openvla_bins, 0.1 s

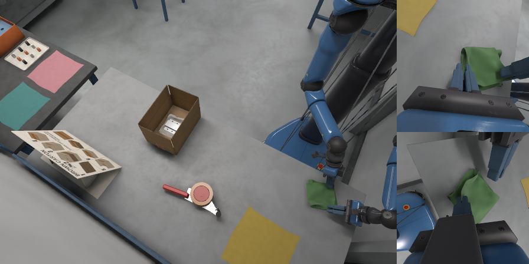R 616 248 1169, 14 85 50, -65 46 -60, 2. L 593 347 1117, -58 9 81, 33 -88 34, 8. Base. Camera 1239, -5 -43 -90

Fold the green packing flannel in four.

130 127 131 123 119 125 0 128 128 128 128 128 128 25 128 128 128
